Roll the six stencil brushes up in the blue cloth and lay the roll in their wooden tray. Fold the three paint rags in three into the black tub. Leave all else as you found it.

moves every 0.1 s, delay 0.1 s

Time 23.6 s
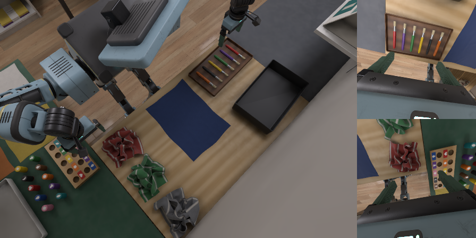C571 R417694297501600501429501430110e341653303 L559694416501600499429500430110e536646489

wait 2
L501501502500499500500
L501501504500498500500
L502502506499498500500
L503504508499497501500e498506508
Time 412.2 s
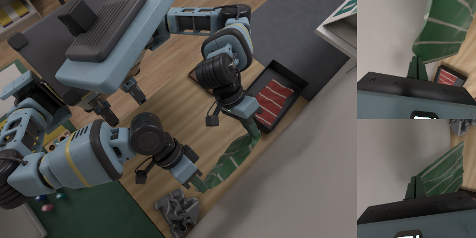C571 R516639251558565451461575553001e412614257 L554639288558565452461575554002e547636380

B500515500
B499518499
B499520499
B500522500
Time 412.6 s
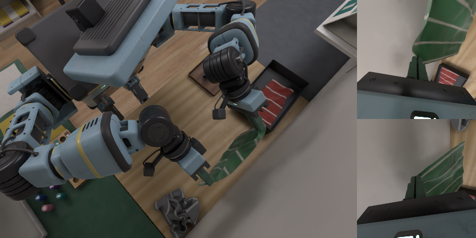C571 R520639256558565451461575553001e416614262 L559639293558565451461575554002e552636385

B500524500
B500527499
B499529499
B499531499
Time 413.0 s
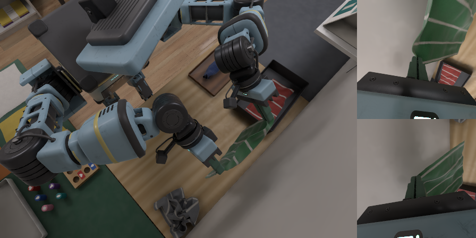C571 R528639263558565451461575554001e423614269 L566639300558565451461575554002e559636392

B500532500
B500533500
R501501499 B499535499
B499536499
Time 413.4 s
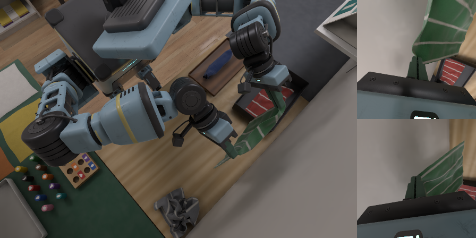C571 R538639273558565451461575554001e433614279 L576639310558565451461575554002e569636402

B499537499
B500538499
B500539499
B499539500
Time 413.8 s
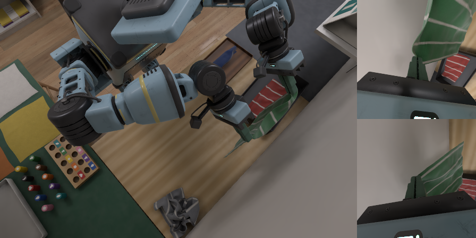C571 R547639283558565451461575554001e444614291 L586639320558565451462575554002e581636413

B499539500
B499539499
B500539499
B500539499
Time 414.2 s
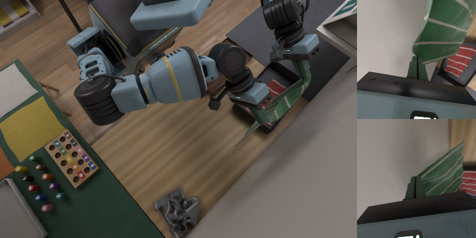C571 R559639295558565451461575554001e457614303 L598639332558565451462575554002e593636426

B499538499
B499537499
B499536499
B500535500
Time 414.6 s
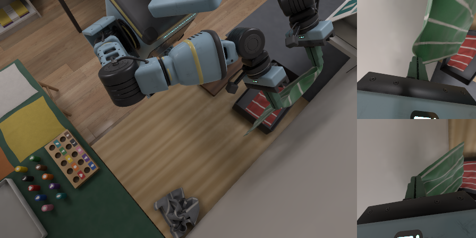C571 R573639308558565450462575554001e468614315 L612639345558565451462575554002e605636437

B500534500
B500533499
B499531499
B499529499
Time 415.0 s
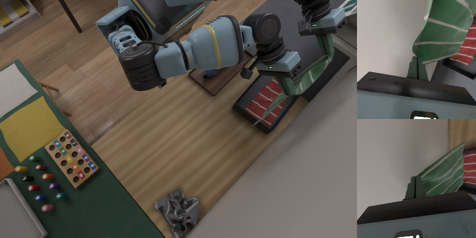C571 R582639317558565450462575554001e479614326 L621639354558565451462575554002e616636447

B499527500
B500525500
B500522500
B500520499
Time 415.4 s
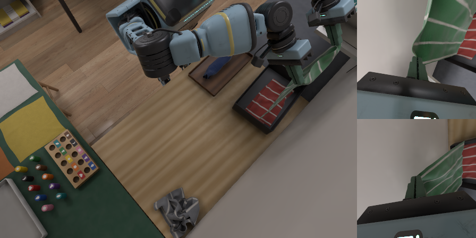C571 R592639327557565450462575554001e487614334 L631639364558565451462575554002e625636456

B500518499
B500515500
B500513500
B499510500
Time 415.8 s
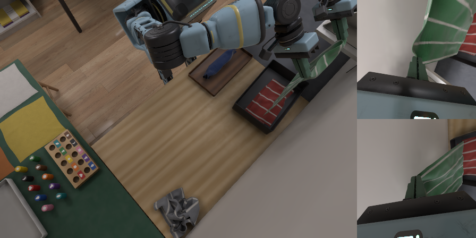C571 R597639333557565450462575554001e493614340 L637639369557565451462575554002e631636461

B499507500
B500505500
hold
hold
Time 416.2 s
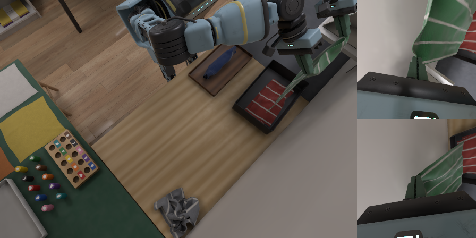C571 R600639335557565450462575554001e495614342 L639639372558565450462575554002e633636464

hold
hold
hold
hold
